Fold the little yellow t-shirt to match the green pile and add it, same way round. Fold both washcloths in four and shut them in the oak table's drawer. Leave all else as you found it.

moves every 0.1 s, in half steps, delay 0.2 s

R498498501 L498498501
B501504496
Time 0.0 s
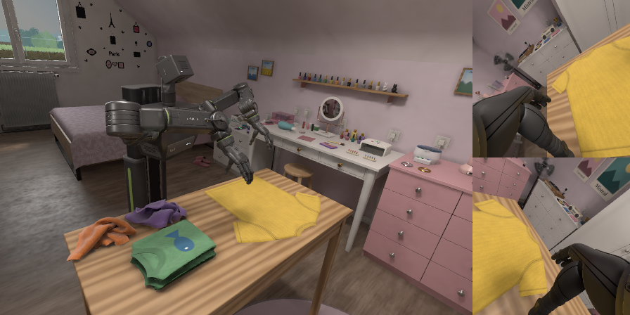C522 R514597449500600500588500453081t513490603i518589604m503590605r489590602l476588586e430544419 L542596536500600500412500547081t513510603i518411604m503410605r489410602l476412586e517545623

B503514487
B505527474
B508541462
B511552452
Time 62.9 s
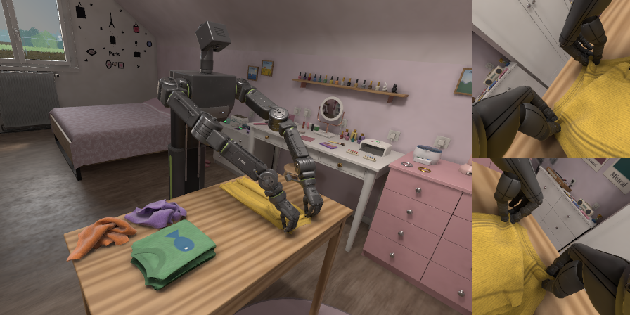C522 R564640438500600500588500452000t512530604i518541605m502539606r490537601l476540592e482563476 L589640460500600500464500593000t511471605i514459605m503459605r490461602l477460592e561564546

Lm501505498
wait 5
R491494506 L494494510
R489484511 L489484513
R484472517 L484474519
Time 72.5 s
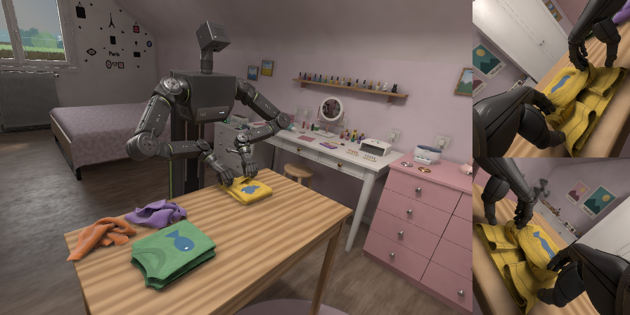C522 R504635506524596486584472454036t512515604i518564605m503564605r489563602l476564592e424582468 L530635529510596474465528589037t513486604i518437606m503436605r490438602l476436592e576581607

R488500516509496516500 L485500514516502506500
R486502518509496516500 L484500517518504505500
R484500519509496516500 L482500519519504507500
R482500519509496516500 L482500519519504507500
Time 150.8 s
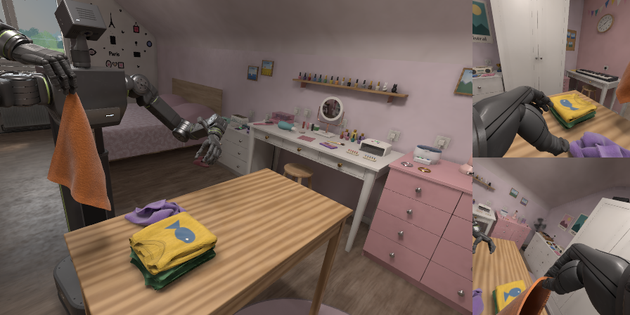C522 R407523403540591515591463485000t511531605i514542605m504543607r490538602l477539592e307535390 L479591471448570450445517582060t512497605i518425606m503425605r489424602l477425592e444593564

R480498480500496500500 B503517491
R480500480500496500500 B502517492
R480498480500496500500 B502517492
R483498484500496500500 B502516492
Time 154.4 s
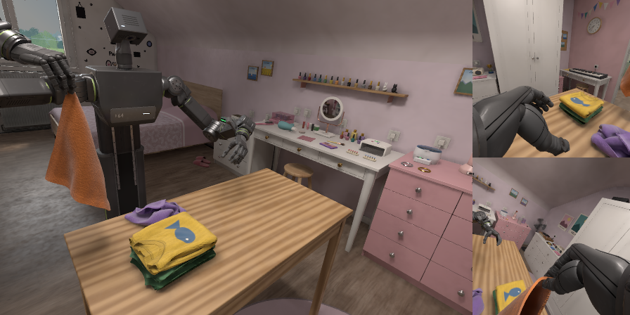C522 R406523403540591515591462485000t511531605i514542605m504543607r490538602l477539592e315538426 L504591478442570458457517589060t512497605i518425606m503425605r489424602l477425592e482593576

hold
hold
hold
hold
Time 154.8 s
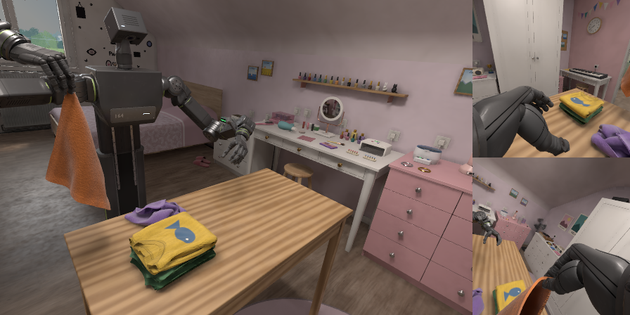C522 R406523403540591515591462485000t511531605i514542605m504543607r490538602l477539592e315538426 L504591478442570458457517589060t512497605i518425606m503425605r489424602l477425592e482593576

hold
B501505500
B502514500
B504526500
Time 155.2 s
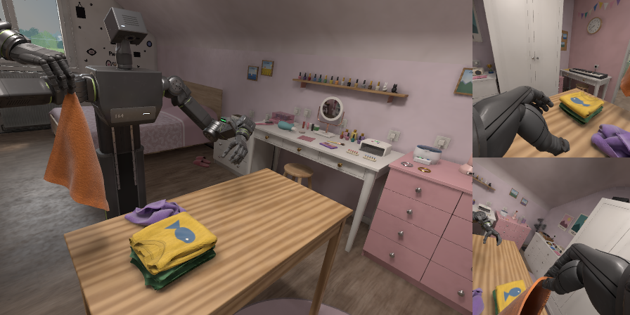C522 R406523403540591515592462485000t511531605i514542605m504543607r490538602l477539592e315538426 L504591478442570458457517589060t512497605i518425606m503425605r489424602l477425592e482593576

B506536500
B508545501
B509553501
B510560501
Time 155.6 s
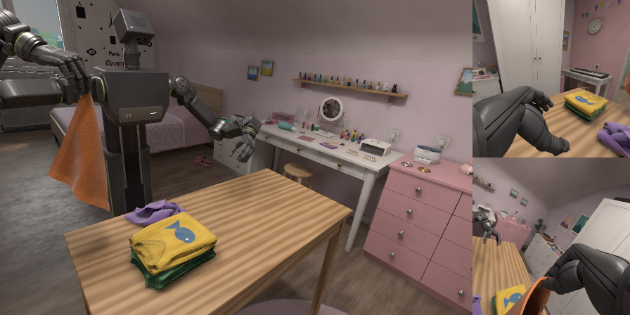C522 R415523409540591515591462485000t511531605i514542605m504543607r490538602l477539592e323538430 L513591484442570458457517589060t512497605i518425606m503425605r489424602l477425592e490593581

B510565500
B511569501
B511571501
B512571501
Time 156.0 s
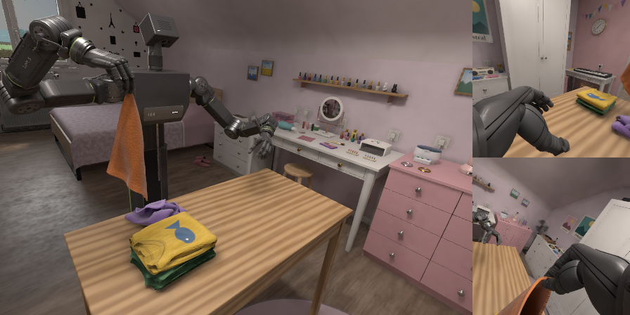C522 R437523422540591515592462485000t511531605i514542605m504543607r490538602l477539592e344538443 L535591498442570458457517588060t512497605i518425606m503425605r489424602l477425592e510593593

B511569500
B511566501
B510561501
B509555501
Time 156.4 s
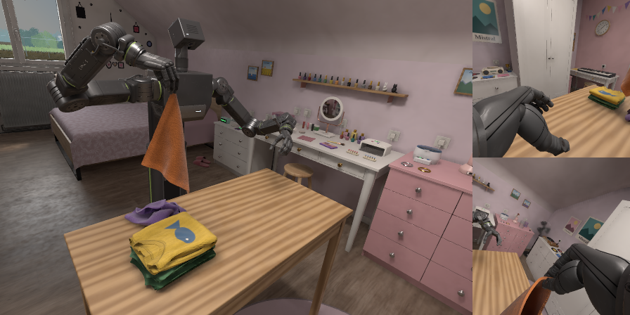C522 R463523438539591515592463486000t511531605i514542605m504543607r490538602l477539592e369538458 L561591514442569458457517588060t512497605i518425606m503425605r489424602l477425592e535593609

B508548500
B506539500
B505529500
B503518500
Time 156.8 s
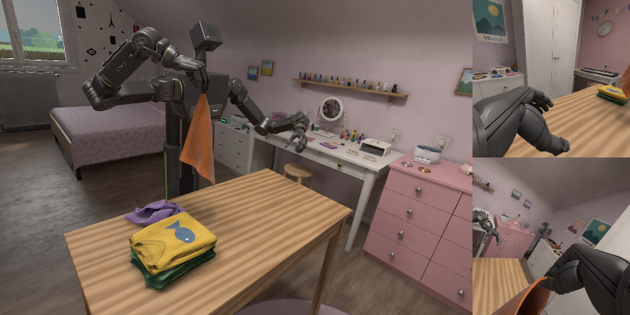C522 R483523451539591515592463486000t511531605i514542605m504543607r490538602l477539592e389538471 L580591526442569457456517588060t512497605i518425606m503425605r489424602l477425592e555593622

hold
hold
hold
hold
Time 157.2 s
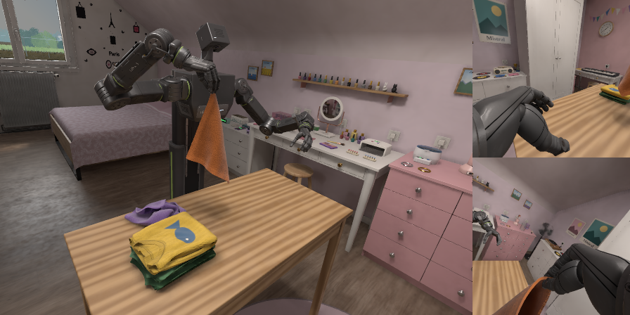C522 R488523454539591515592463486000t511531605i514542605m504543607r490538602l477539592e396538476 L585591530442569458456517588060t512497605i518425606m503425605r489424602l477425592e563593627

hold
hold
hold
hold
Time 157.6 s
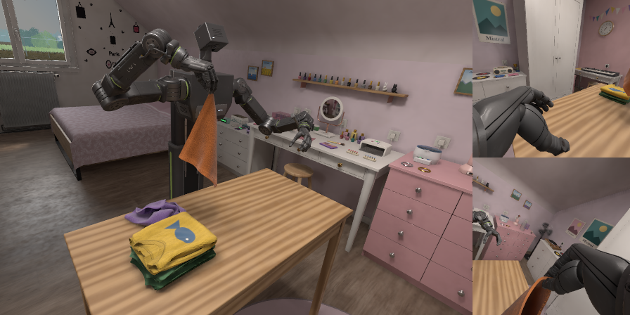C522 R487523453539591515592462486000t511531605i514542605m504543607r490538602l477539592e396538475 L584591529442570458456517588060t512497605i518425606m503425605r489424602l477425592e562593626

hold
hold
hold
hold
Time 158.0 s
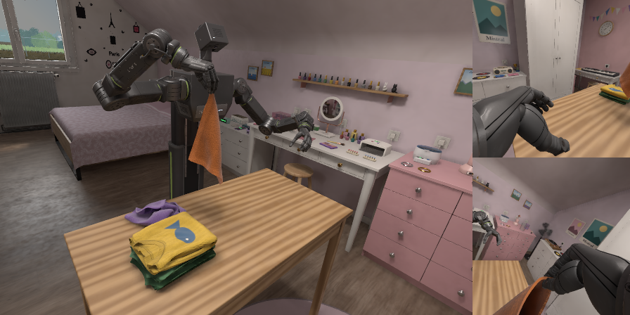C522 R487523454539591515592462486000t511531605i514542605m504543607r490538602l477539592e396538475 L584591529442570458456517588060t512497605i518425606m503425605r489424602l477425592e562593627

hold
hold
hold
hold
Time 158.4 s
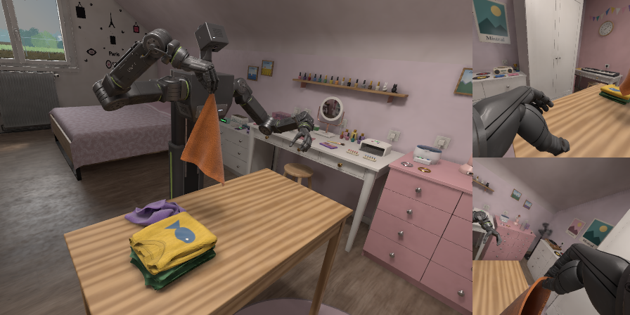C522 R487523454539591515592463486000t511531605i514542605m504543607r490538602l477539592e396538475 L585591529442570458456517588060t512497605i518425606m503425605r489424602l477425592e562593626

hold
hold
hold
hold
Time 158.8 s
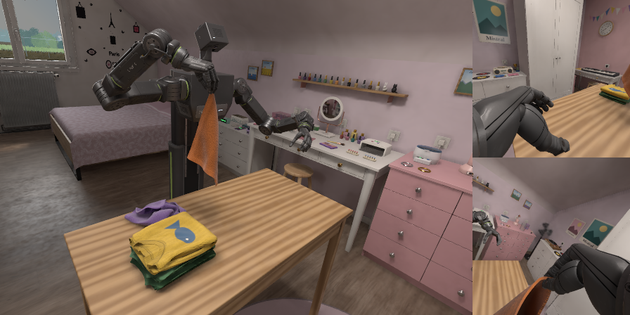C522 R487523454539591515592462486000t511531605i514542605m504543607r490538602l477539592e396538475 L584591529442570458456517588060t512497605i518425606m503425605r489424602l477425592e562593626

hold
hold
hold
hold
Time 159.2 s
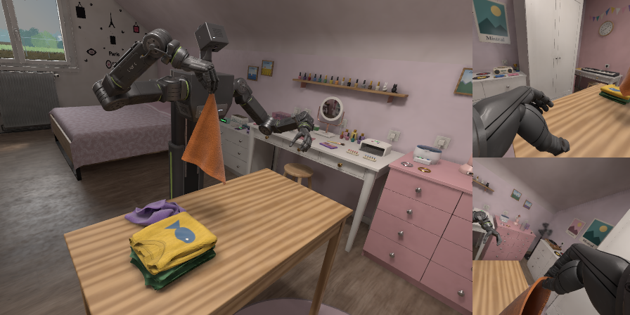C522 R487523454539591515592462486000t511531605i514542605m504543607r490538602l477539592e396538475 L584591529442570458456517588060t512497605i518425606m503425605r489424602l477425592e562593626

hold
hold
hold
hold
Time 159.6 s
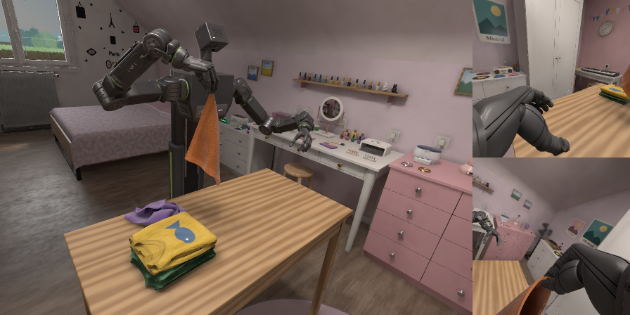C522 R487523454539591515592462486000t511531605i514542605m504543607r490538602l477539592e396538475 L584591529442570458456517588060t512497605i518425606m503425605r489424602l477425592e562593626

hold
hold
hold
hold
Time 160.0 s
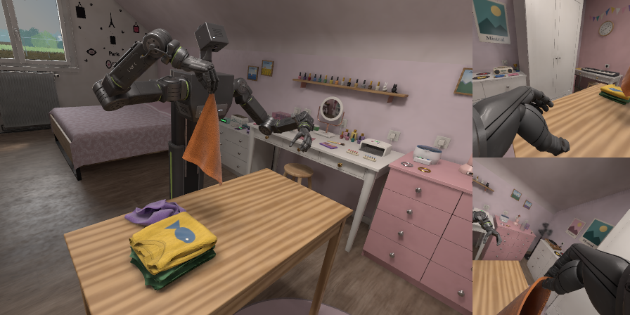C522 R487523454539591515592462486000t511531605i514542605m504543607r490538602l477539592e396538475 L584591529442570458456517588060t512497605i518425606m503425605r489424602l477425592e562593626

hold
hold
hold
hold
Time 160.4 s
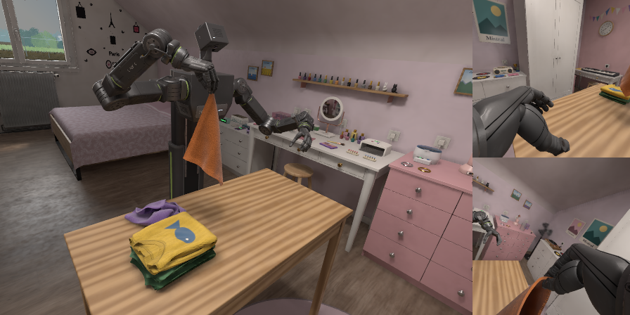C522 R487523454539591515592462486000t511531605i514542605m504543607r490538602l477539592e396538475 L584591529442570458456517588060t512497605i518425606m503425605r489424602l477425592e562593626

hold
hold
hold
hold
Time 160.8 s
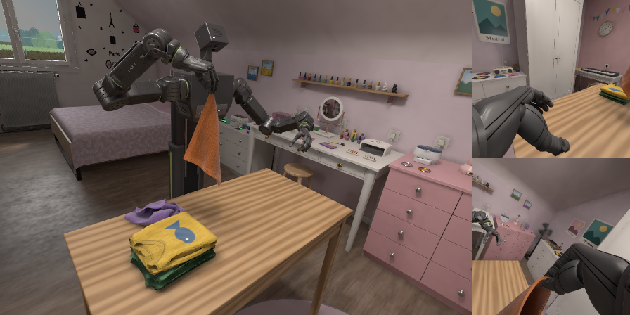C522 R487523454539591515592462486000t511531605i514542605m504543607r490538602l477539592e396538475 L584591529442570458456517588060t512497605i518425606m503425605r489424602l477425592e562593626

hold
hold
hold
hold
